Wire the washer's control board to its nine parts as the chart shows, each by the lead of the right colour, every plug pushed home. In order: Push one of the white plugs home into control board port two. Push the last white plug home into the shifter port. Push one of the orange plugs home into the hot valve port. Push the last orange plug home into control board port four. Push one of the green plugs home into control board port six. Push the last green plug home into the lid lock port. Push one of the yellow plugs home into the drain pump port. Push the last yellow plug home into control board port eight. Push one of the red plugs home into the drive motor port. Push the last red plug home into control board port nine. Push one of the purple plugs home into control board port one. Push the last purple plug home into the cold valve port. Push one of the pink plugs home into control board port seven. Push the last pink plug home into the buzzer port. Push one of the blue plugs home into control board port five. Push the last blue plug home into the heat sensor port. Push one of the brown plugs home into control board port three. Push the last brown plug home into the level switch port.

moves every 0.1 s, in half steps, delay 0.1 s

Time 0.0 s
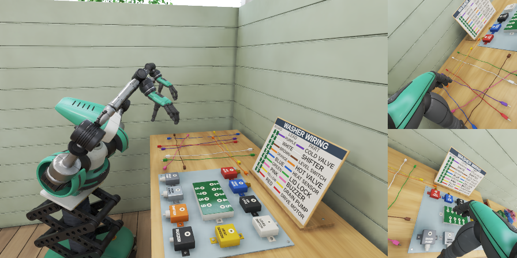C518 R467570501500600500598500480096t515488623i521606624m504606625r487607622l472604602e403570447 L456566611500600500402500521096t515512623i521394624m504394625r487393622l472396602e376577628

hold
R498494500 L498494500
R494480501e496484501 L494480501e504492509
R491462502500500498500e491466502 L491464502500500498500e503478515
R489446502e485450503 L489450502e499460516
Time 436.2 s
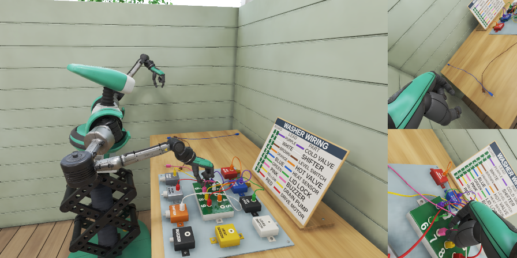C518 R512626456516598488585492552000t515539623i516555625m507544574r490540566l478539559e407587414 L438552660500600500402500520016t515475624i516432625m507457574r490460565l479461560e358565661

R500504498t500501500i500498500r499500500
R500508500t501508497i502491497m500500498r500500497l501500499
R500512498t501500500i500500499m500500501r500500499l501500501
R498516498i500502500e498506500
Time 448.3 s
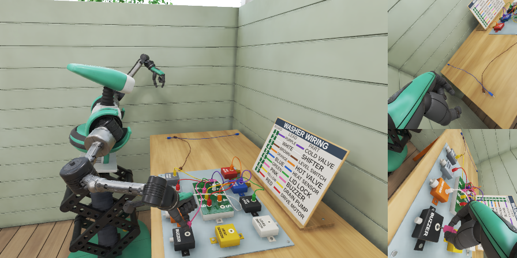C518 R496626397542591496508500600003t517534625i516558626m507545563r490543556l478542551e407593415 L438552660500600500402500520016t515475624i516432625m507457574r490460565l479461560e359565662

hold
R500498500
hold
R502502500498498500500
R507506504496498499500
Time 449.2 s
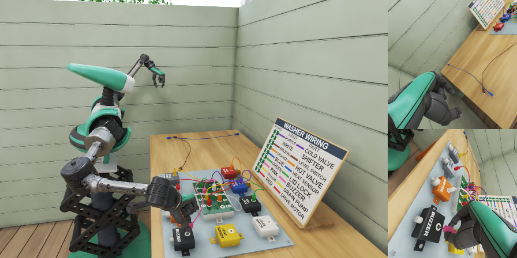C518 R498628398542591495506503600003t517534625i516558626m507545563r490543557l478542551e408593414 L438552660500600500402500520016t515475624i516432625m507457574r490460565l479461560e359565662

R505508503
R505508503
R506506501
R502504500
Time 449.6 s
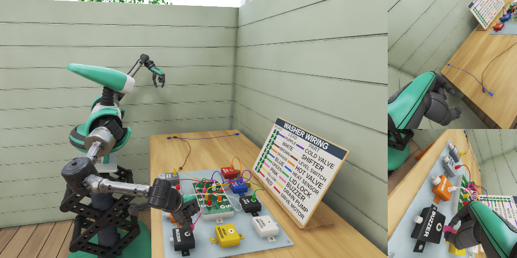C518 R499630399542591495506503600003t517534625i516558626m507545563r490543557l478542551e408593414 L438552660500600500402500520016t515475624i516432625m507457574r490460565l479461560e359565662

R498504500
R492502500
R490500500
R488500500
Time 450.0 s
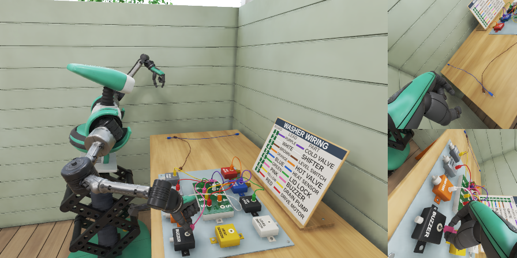C518 R498630399542591495506503600003t516534625i516558626m507545563r490543557l478542551e407593415 L438552660500600500402500520016t515475624i516432625m507457574r490460565l479461560e359565662

R490500500t501510497
R488500500500500500500t501512496i502490496
R490502500t501513496i502488496r500500499
Rt500515495i502485495m500500499
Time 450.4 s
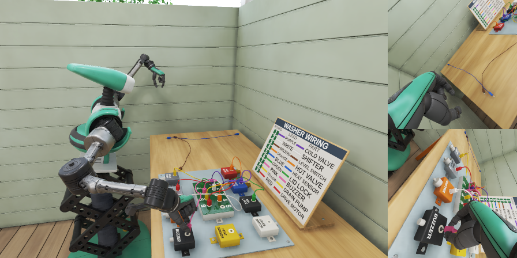C518 R496630399542591495506503600002t516534624i516558626m507545564r490543557l478542551e405594415 L438552660500600500402500520016t515475624i516432625m507457574r490460565l479461560e359565662

Rt500509497i502490497
R500500500t500510497i502488496
Rt501512496i502486495
Rt501509498i502490497
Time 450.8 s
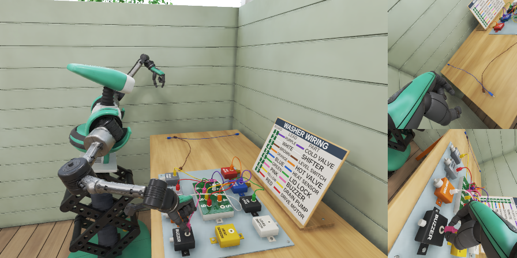C518 R496630399542591495506503600002t515534624i516558626m507545563r490543556l478542551e405594415 L438552660500600500402500520016t515475624i516432625m507457574r490460565l479461560e359565662

R498500498
R499502496t501510497
Rt501511497i502488496
R500504498
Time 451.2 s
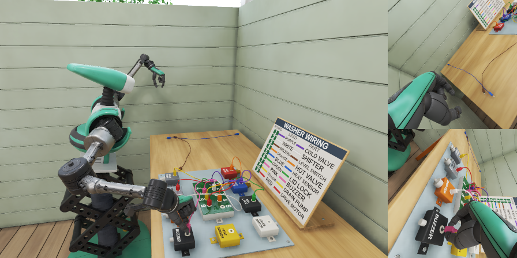C518 R496630399542591495506503600002t515534625i517559626m507545563r490543556l478542551e405594415 L438552660500600500402500520016t515475624i516432625m507457574r490460565l479461560e359565662

R500506498t501513496i501485495
R498508498t502515495i502484494
R498508498t502517494i503482493
R500510498t503519493i504480492
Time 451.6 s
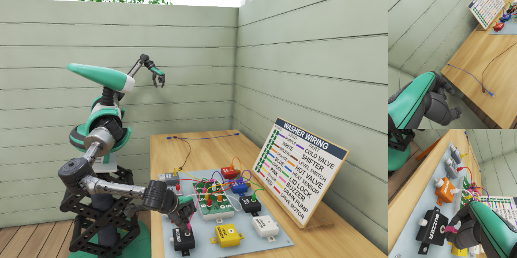C518 R496631399542591495506503600002t514535624i516558626m507545563r490543556l478542551e405594415 L438552660500600500402500520016t515475624i516432625m507457574r490460565l479461560e359565662

R501512496t503520492i504478491
hold
R501508496
Rt503520493
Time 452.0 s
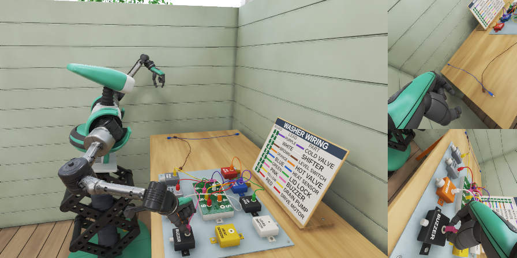C518 R496631399542591495506502600001t514535624i516558626m507545562r490543556l478542551e405594415 L438552660500600500402500520016t515475624i516432625m507457574r490460565l479461560e359565662

hold
hold
R503502496503500515500
R504498499508500532500t502515495i503484494m500500502r500499502l501499501
R508496500506500538500t502504499i501496498m500499504r500500504l501498505
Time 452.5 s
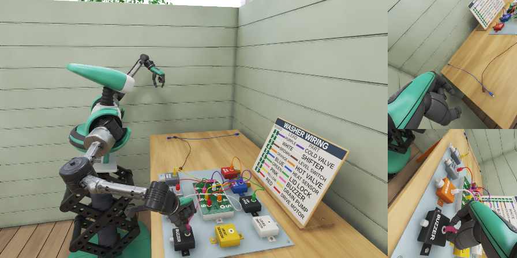C518 R496631399533594497506501600001t514535624i516558626m507545563r490543556l478542551e410591414 L437552660500600500402500520016t515475624i516432625m507457574r490460565l479461560e359565662

R508492500503500533500t501495500i499505499m500499509r500497509
R502474498502500521500t501494500i499507499m500499506l501498507
R498456500t501494500i499507500r500498506l500499504
R498464500500500502500i499504500m500500502r500500503
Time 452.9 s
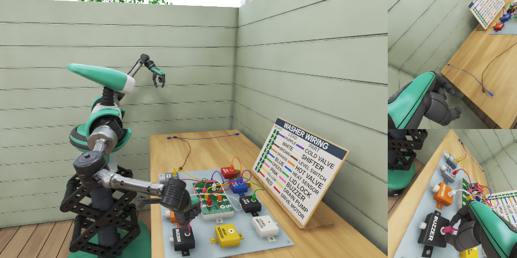C518 R496627398518598499506500600009t515530624i515564625m507543570r490540565l479539558e418587415 L438552660500600500402500520016t515475624i516432625m507457574r490460565l479461560e359565661

R500484500t500499500i500501500l500500501
Ri500499500m499500502
Rm499500502
Rm500500502
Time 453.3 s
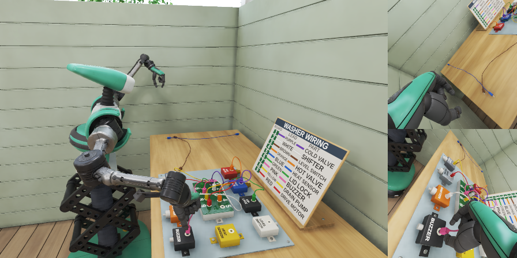C518 R496625398517598499506500600011t515528624i515565625m506543573r490540567l479539559e419586415 L438552660500600500402500520016t515475624i516432625m507457574r490460565l479461560e359565662

Rt500505500i500496500
R500498500504500501500
R502498500508500500500i500496500
R502498498508500500500t500504500i501496500
R500500498508500500500t500504500i501496500
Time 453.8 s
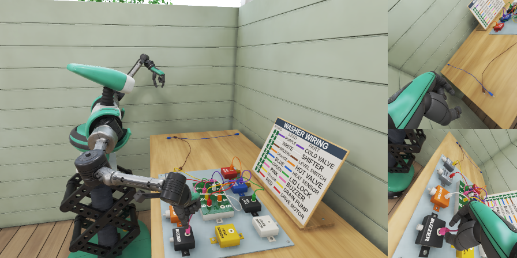C518 R496625399517598503506496600004t515533624i515561625m507543574r490540567l479539559e420586415 L438552660500600500402500520016t515475624i516432625m507457574r490460565l479461560e359565662

R500500498508498500500t500504500i501496500
R500502500506498499500t500503499i500496499r500500499
R500502500t501512496i502487496m500500498r500500497l500501498
R500504500t500502500i500499500m499500501r500500499l501500500
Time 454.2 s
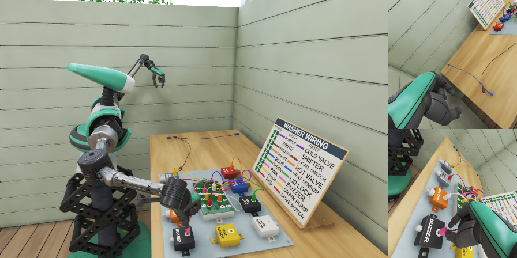C518 R496625399517598507505492600000t515538624i516556625m507543574r490540566l479539559e422585415 L438552660500600500402500520016t515475624i516432625m507457574r490460565l479461560e359565662

R500508498t500508498i501493498m500500499r500500499l500500499
R500514498t500503499i500498499m500500498r500501498l500500498
R500518498t500504499i500496499m500500497r500500497l500500498
R500524498m500500497r500500497l501501498e502510500
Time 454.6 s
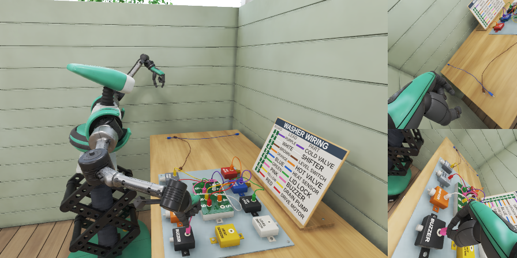C518 R496626398518598507505492600000t515542623i517551624m506543572r490541564l478539557e422585415 L438552660500600500402500520016t515475624i516432625m507457574r490460565l479461560e359565662

R501532496t500504499i500497500m500500497r500500497l501501498
R504538493t501506498i501496499m500500497l501501498
R506540493m500500497r500500497l500500498
R506542491t500504499i500498499m500500497r500501497l500500498
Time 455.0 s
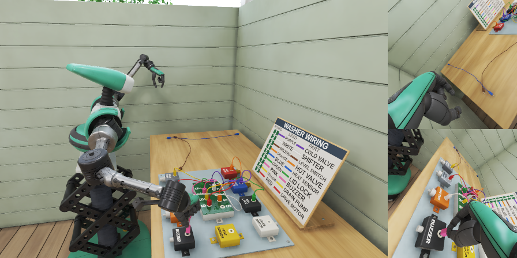C518 R496627399519598508505491600000t515542623i517551624m506543568r490541561l479540555e422586415 L437552661500600500402500520016t515475624i516432625m507457574r490460565l479461560e359566662

R504542491t501502500i499500500l500501498
Rt501501500i500501500m500501499r500501499l500501499
R504542491t501501500l500500501
Rm500500501r500500501
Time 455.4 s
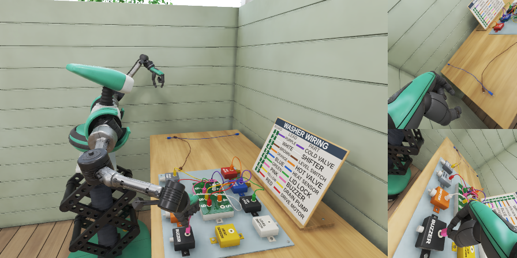C518 R495627399519598508505491600000t514542623i517551624m506544566r490542558l478541553e422586415 L436552661500600500402500520016t515475624i516432625m507457574r490460565l479461560e359566662

Rt501503500i500498500
Rt502506498i501494498m500500499r500500499l500500499
R506538493
R505520497497502505500t501502499i500499499m500501500r499500500l501500500
R502502500493504507500t501493501i499507501m500500502r500498503l500500502
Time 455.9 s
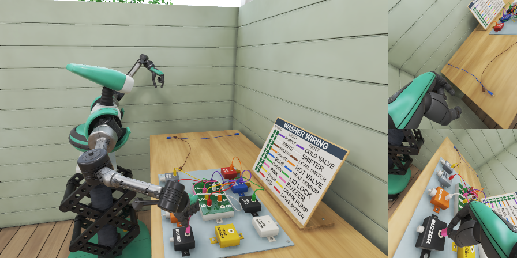C518 R495627399519598507505492600000t514542623i517551624m506544566r490542558l478541553e422587415 L437552661500600500402500520016t515475624i516432625m507457574r490460565l479461560e359566662

R502498500491504504500t501488502i498513502m500499508r500499507l501499506
R502496502491502502500t501486502i498514503
R502490500492500500500t500488501i499509501r500500504
R504486501494500501500t500494500m500500502r500500502
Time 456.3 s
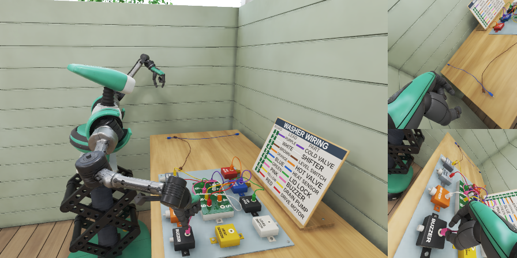C518 R496626399516599501507498600008t515531624i515563626m507543573r490540565l479540558e420587415 L438552660500600500402500520016t515475624i516432625m507457574r490460565l479461560e359566662

R504490499496500501500t500499500i500501500l500500501
Rt500502500
hold
hold
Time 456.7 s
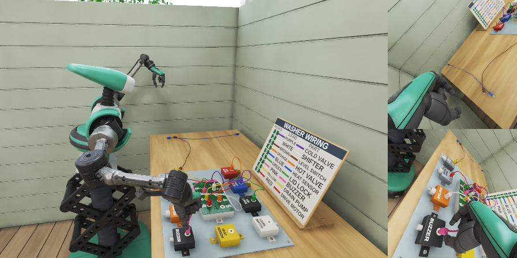C518 R496625399515599498507500600011t515528624i515565626m507543574r490540566l479539560e420586415 L438552660500600500402500520016t515475624i516432625m507457574r490460565l479461560e359566662

hold
R498500500503498496500t499505500i500494500
R496500499507498495500
R496500499509498496500t500505500i501494500
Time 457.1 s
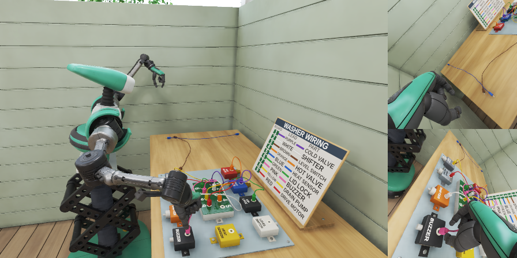C518 R496625399517598501506498600005t515532624i515561626m507543574r490540566l479539560e420586415 L438552660500600500402500520016t515475624i516432625m507457574r490460565l479461560e359566662

R498500498509498498500t500504500i500495500
R500500498508498500500t500504500i500496500
R500502498506498501500t501507498i501492497m500500499r500500499l500500499
R502502500504498501500t500501500i500499500m499500500r500499500l500499500
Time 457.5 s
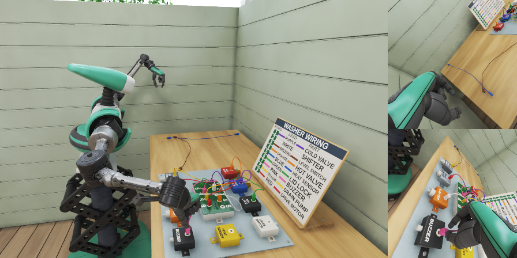C518 R496625398518598507505492600000t515537624i516555625m507543574r490540566l479539559e421586415 L438552660500600500402500520016t515475624i516432625m507457574r490460565l479461560e359566662

R502504500t500501500i500501500r500499500
R500506500t500498501i500502501m500500501
R500512500t500500501i500501500r500501500
R500516500r500501500
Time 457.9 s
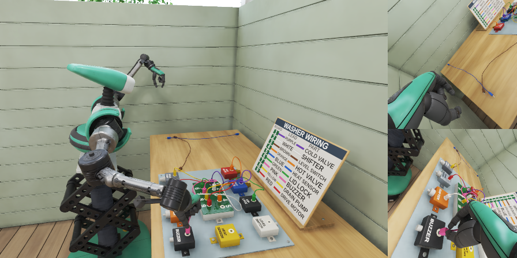C518 R496626398518598507504492600000t515537625i516556625m506543574r490540566l478539560e422586415 L438552660500600500402500520016t515475624i516432625m507457574r490460565l479461560e359566662

R500520498t500501500
R498526498
R499534496
R499534494i500499500
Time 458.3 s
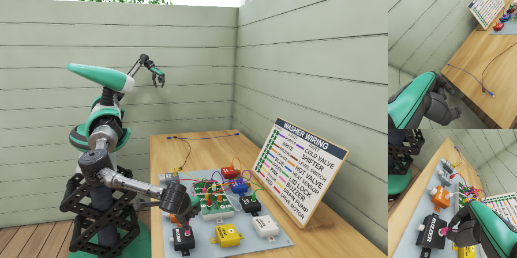C518 R496628398518598507504492600000t513538624i516557626m506543575r490540566l478539560e422586415 L437552660500600500402500520016t515475624i516432625m507457574r490460565l479461560e359566662

hold
R505524497t503500500
Ri500498500
R504524499t504500500
R502524500
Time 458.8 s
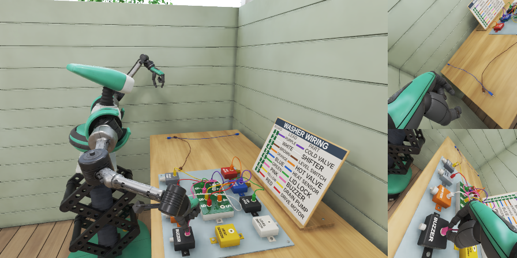C518 R496629398519598507504492600000t513537624i516556626m506543575r490540566l478539560e422586415 L437552660500600500402500520016t515475624i516432625m507457574r490460565l479461560e359566662

R500524498
R499524496t505502501
hold
R503524496t506503501
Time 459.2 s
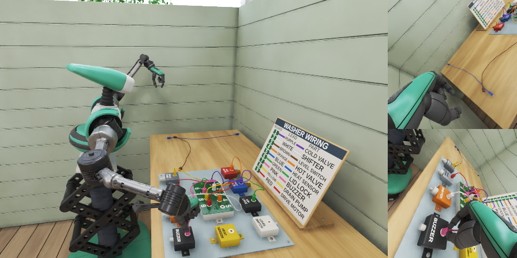C518 R495629399519598507504492600000t513536625i516556626m506543575r490540566l478539560e421586415 L437552660500600500402500520016t515475624i516432625m507457574r490460565l479461560e359566662

Rt506503500
hold
Rt506503499i500499499
hold
Rt507503499
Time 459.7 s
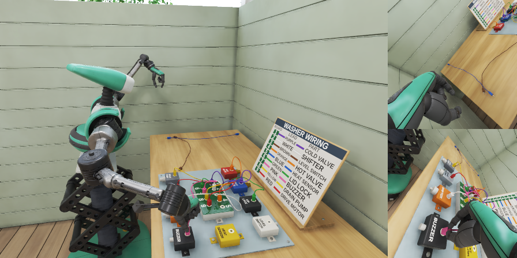C518 R496629398519598507504492600000t514537624i516556625m506543575r490540566l478539560e422586415 L437552660500600500402500520016t515475624i516432625m507457574r490460565l479461560e359566662

R503518496500500502500t507497500i499505499
R503510496493500503500t507490500i499512499
R500500498489500502500t507487500i499515499
R498484500489500502500t505488500i499513499
R496476501492500500500t497495500i499504501
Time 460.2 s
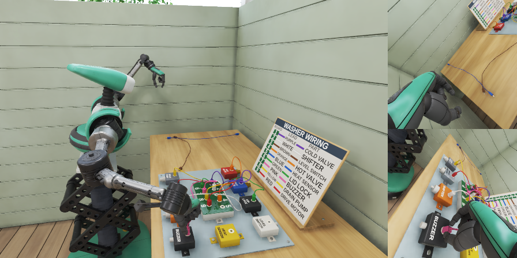C518 R496629398518598502504497600014t521527624i515568624m506543575r490540566l478539560e420586415 L438552660500600500402500520016t515475624i516432625m507457574r490460565l479461560e359566662

R496484501t495500500i500498501
Rt494502500
hold
hold
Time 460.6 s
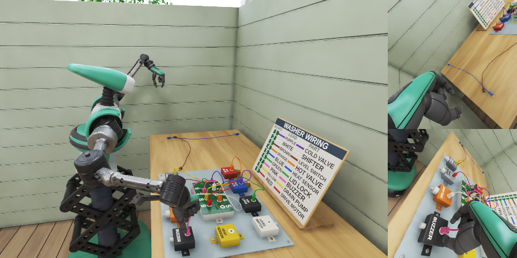C518 R495627398518598500504500600016t516525624i515569625m506543574r490540566l478539560e419586415 L438552660500600500402500520016t515475624i516432625m507457574r490460565l479461560e359566662

hold
hold
R498488502
R496474501
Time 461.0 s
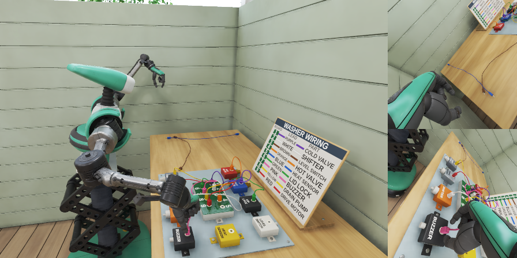C518 R495626398518598500504500600015t515525624i515569625m506543574r490540566l478539560e419586415 L438552660500600500402500520016t515475624i516432625m507457574r490460565l479461560e359566662

R491450506
R489434514498502502500
R488430538500502502500e486508499
R491438565
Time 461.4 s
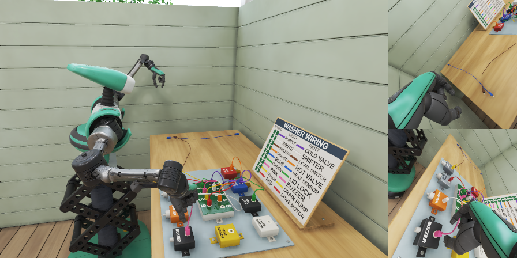C518 R493614401517598499505500600015t515525624i515569625m506543574r490540566l478539560e417586414 L438552660500600500402500520016t515475624i516432625m507457574r490460565l479461560e359566662

R493458594501502504500
R494478617501502506500
R493492633502502509500
R492496637503502507500e482512500
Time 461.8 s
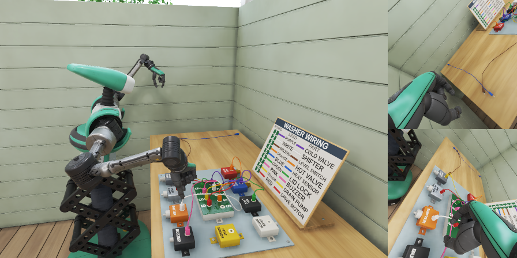C518 R491608423514599498506501600015t515526624i515569625m506543574r490540566l478539560e411589414 L438552660500600500402500520016t515475624i516432625m507457574r490460565l479461560e359566662

R492500639503502507500e487514502
R492500639503502507500e502504500
R492500639505502507500e510496500 Le494498499
R494500640504502509500e520494500
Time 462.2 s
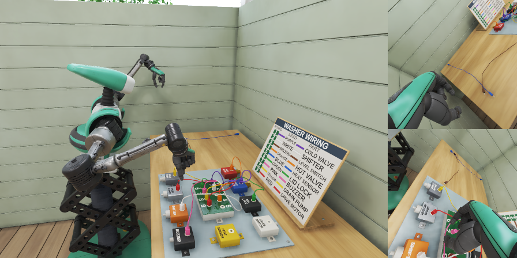C518 R489609451509600498508502600015t515526624i515569625m506543575r490540566l478539560e411590414 L438552660500600500402500520016t515475624i516432625m507457574r490460565l479461560e359566662

R494498640505502507500
R492502639503500507500
R492500639503500507500
R494500640503502507500
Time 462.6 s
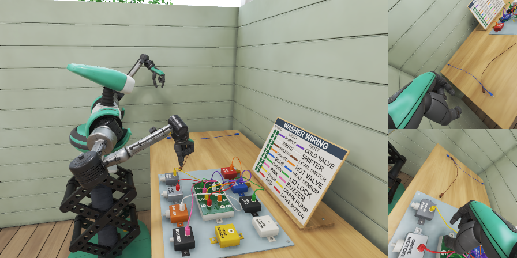C518 R487608478504600498508501600015t515526624i515569625m506543574r490540566l478539560e419586415 L438552660500600500402500520016t515475624i516432625m507457574r490460565l479461560e359565661

R494500640505502507500
R494500640505502507500
R494498640504502509500
R493498642502502509500
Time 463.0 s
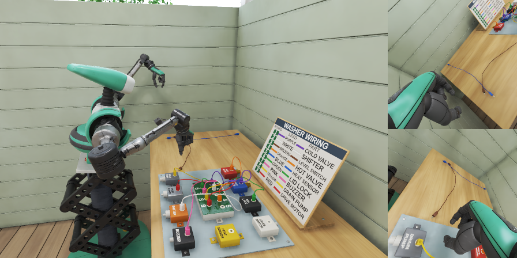C518 R485608506498600499510501600015t515526624i515569625m506543574r490540566l478539560e435579419 L438552660500600500402500520016t515475624i516432625m507457574r490460565l479461560e359565661

R493498642504500511500
R494496640503500513500e600456570 Le500502500
R494494640505502515500e598454581
R494492640505502515500e591456592
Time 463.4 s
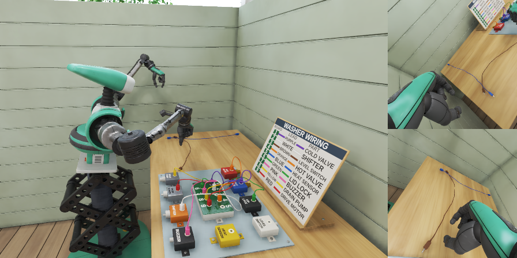C518 R483607533489599500510501599015t515526624i515569625m506543574r490540566l478539560e455570433 L438552660500600500402500520016t515475624i516432625m507457574r490460565l479461560e359565661

R494496640505502517500e583464601
R494494640505502517500e574470609
R494494640505502517500e564476617
R494494640505502515500e553484619
